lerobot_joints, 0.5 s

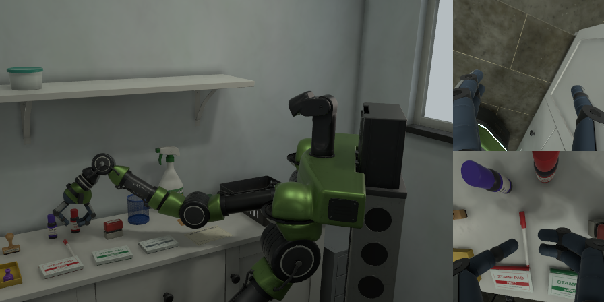R joints -10 70 52 -156 76 -33, 844 -43 871, 20 6 -98, -69 -70 -18, 26, tips 0 -22 129, 12 21 131, -12 21 131. L joints 26 33 56 36 -65 115, 676 440 465, 5 1 -100, 87 -50 4, 126, tips 0 75 145, 12 -74 147, -12 -74 147. Torso joints 283. Camera -26 1244 1549, 24 -93 -27, -97 -26 2
{"right_j1.pos": -9.7, "right_j2.pos": 69.9, "right_j3.pos": 51.8, "right_j4.pos": -156.4, "right_j5.pos": 75.8, "right_j6.pos": -33.5, "right_grip.pos": 21, "right_thumb_x.pos": 0.0, "right_thumb_y.pos": -22.3, "right_thumb_z.pos": 129.4, "right_index_x.pos": 11.5, "right_index_y.pos": 20.7, "right_index_z.pos": 130.6, "right_middle_x.pos": -11.5, "right_middle_y.pos": 20.7, "right_middle_z.pos": 130.6, "left_j1.pos": 25.7, "left_j2.pos": 33.3, "left_j3.pos": 55.7, "left_j4.pos": 36.3, "left_j5.pos": -65.3, "left_j6.pos": 115.2, "left_grip.pos": 100, "left_thumb_x.pos": 0.0, "left_thumb_y.pos": 75.2, "left_thumb_z.pos": 145.4, "left_index_x.pos": 11.5, "left_index_y.pos": -74.1, "left_index_z.pos": 146.5, "left_middle_x.pos": -11.5, "left_middle_y.pos": -74.1, "left_middle_z.pos": 146.5, "t1.pos": 282.7}

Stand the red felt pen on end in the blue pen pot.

{"right_j1.pos": -9.2, "right_j2.pos": 69.7, "right_j3.pos": 40.8, "right_j4.pos": -152.1, "right_j5.pos": 64.5, "right_j6.pos": -39.6, "right_grip.pos": 21, "right_thumb_x.pos": 0.0, "right_thumb_y.pos": -22.5, "right_thumb_z.pos": 129.4, "right_index_x.pos": 11.5, "right_index_y.pos": 21.0, "right_index_z.pos": 130.7, "right_middle_x.pos": -11.5, "right_middle_y.pos": 21.0, "right_middle_z.pos": 130.7, "left_j1.pos": 25.7, "left_j2.pos": 33.2, "left_j3.pos": 55.8, "left_j4.pos": 36.3, "left_j5.pos": -65.3, "left_j6.pos": 115.2, "left_grip.pos": 100, "left_thumb_x.pos": 0.0, "left_thumb_y.pos": 75.2, "left_thumb_z.pos": 145.4, "left_index_x.pos": 11.5, "left_index_y.pos": -74.1, "left_index_z.pos": 146.5, "left_middle_x.pos": -11.5, "left_middle_y.pos": -74.1, "left_middle_z.pos": 146.5, "t1.pos": 282.7}
